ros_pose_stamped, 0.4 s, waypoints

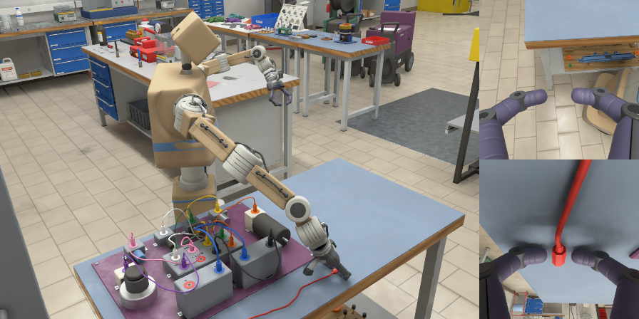R 444 -612 -5, 43 25 -87, -51 86 0, 26, tips 0 -21 130, 0 21 130. L 454 340 206, 28 -67 -69, -89 -44 6, 26, tips 0 21 130, 0 -21 131. Base. Camera 93 -1631 906, 6 90 -44, 100 -9 -4
right_pose: {position: {x: 0.4436, y: -0.6125, z: -0.0053}, orientation: {x: -0.253, y: 0.932, z: 0.069, w: 0.250}}
right_gripper: {position: 0.0256}
right_thumb: {thumb_x: 0.0000, thumb_y: -0.0212, thumb_z: 0.1298}
right_index: {index_x: 0.0000, index_y: 0.0209, index_z: 0.1303}
left_pose: {position: {x: 0.4542, y: 0.3402, z: 0.2057}, orientation: {x: 0.787, y: -0.475, z: 0.319, w: 0.230}}
left_gripper: {position: 0.0256}
left_thumb: {thumb_x: 0.0000, thumb_y: 0.0214, thumb_z: 0.1300}
left_index: {index_x: 0.0000, index_y: -0.0207, index_z: 0.1309}
base: {forward: 0.0000, left: 0.0000, turn_left: 0.000}

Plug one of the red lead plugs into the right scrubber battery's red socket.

right_pose: {position: {x: 0.4429, y: -0.6122, z: -0.0072}, orientation: {x: -0.252, y: 0.933, z: 0.069, w: 0.249}}
right_gripper: {position: 0.0169}
right_thumb: {thumb_x: 0.0000, thumb_y: -0.0172, thumb_z: 0.1297}
right_index: {index_x: 0.0000, index_y: 0.0160, index_z: 0.1302}
left_pose: {position: {x: 0.4544, y: 0.3400, z: 0.2058}, orientation: {x: 0.787, y: -0.475, z: 0.319, w: 0.230}}
left_gripper: {position: 0.0253}
left_thumb: {thumb_x: 0.0000, thumb_y: 0.0217, thumb_z: 0.1301}
left_index: {index_x: 0.0000, index_y: -0.0212, index_z: 0.1304}
